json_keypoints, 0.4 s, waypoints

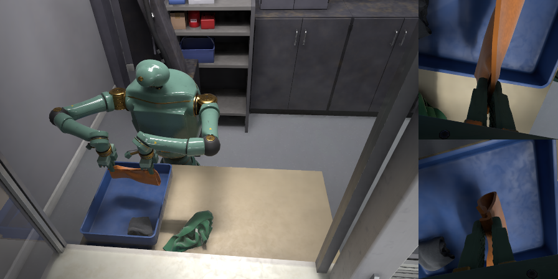R 423 -174 215, -7 0 -100, -100 -6 7, 10. L 414 24 217, -5 -1 -100, -100 -6 5, 5. Base. Camera 1320 518 1334, -71 -16 -68, -18 98 -4
{"right": {"points": [431.3, -174.3, 335.0, 438.2, -173.1, 214.2, 408.0, -175.0, 216.3]}, "left": {"points": [420.9, 25.0, 336.4, 401.9, 23.4, 217.2, 426.9, 25.0, 215.9]}, "base": [0.0, 0.0, 0.000]}

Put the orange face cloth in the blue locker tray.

{"right": {"points": [405.7, -206.5, 298.2, 400.1, -206.6, 177.6, 374.0, -209.0, 181.8]}, "left": {"points": [390.8, -6.4, 298.3, 364.3, -9.8, 180.8, 384.1, -8.1, 178.0]}, "base": [0.0, 0.1, 0.000]}
